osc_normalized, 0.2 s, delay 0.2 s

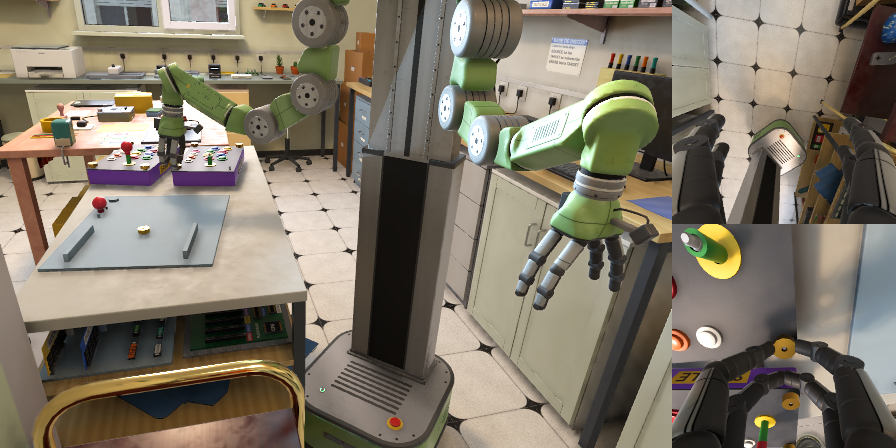R 184 -665 71, 7 -11 -99, 86 51 0, 17, tips 17 -16 145, 18 18 145, -18 4 140, -18 -4 140. L 416 462 139, 0 0 -100, 79 -62 0, 126, tips 18 74 147, 18 -74 147, -18 -74 147, -18 74 147. Base. Camera 1109 442 494, -80 -45 -41, -50 86 3

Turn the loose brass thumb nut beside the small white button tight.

[-0.042, 0.015, -0.001, -0.007, -0.001, -0.675, 0.96, 0.000, 0.000, 0.000, 0.000, 0.000, 0.000, 0.000, 0.000, 0.000, 0.000, 0.000, 0.000, 0.002, 0.002, -0.002, 0.000, 0.000, 0.000, -1.00, 0.000, 0.000, 0.000, 0.000, 0.000, 0.000, 0.000, 0.000, 0.000, 0.000, 0.000, 0.000, 0.000, 0.000, 0.000]
